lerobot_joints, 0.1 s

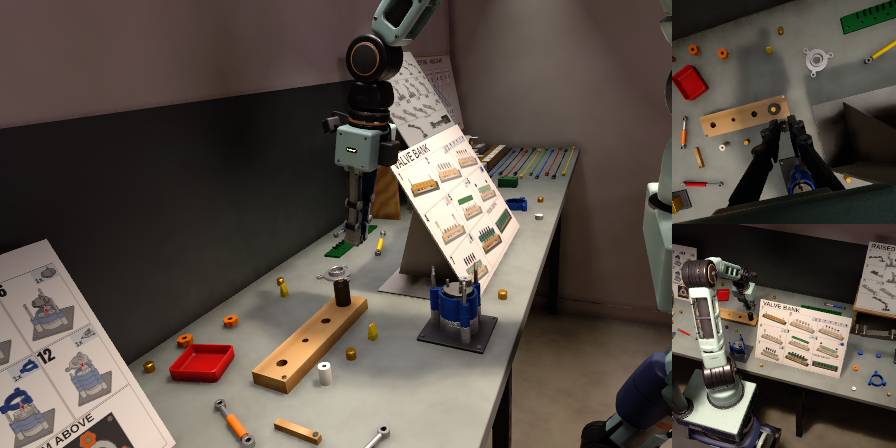R joints -29 24 -22 114 13 31 0, 519 79 158, 22 0 -98, -1 -100 0, 16. Torso joints 392. Base. Camera 167 706 411, 50 -80 -31, -86 -49 -12
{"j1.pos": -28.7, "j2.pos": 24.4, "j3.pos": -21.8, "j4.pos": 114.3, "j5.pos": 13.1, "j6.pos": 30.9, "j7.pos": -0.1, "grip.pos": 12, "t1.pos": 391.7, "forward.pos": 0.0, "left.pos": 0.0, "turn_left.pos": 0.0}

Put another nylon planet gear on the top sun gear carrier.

{"j1.pos": -34.0, "j2.pos": 17.4, "j3.pos": -24.2, "j4.pos": 123.1, "j5.pos": 9.2, "j6.pos": 29.4, "j7.pos": 4.8, "grip.pos": 0, "t1.pos": 391.7, "forward.pos": -0.1, "left.pos": 0.2, "turn_left.pos": 0.0}
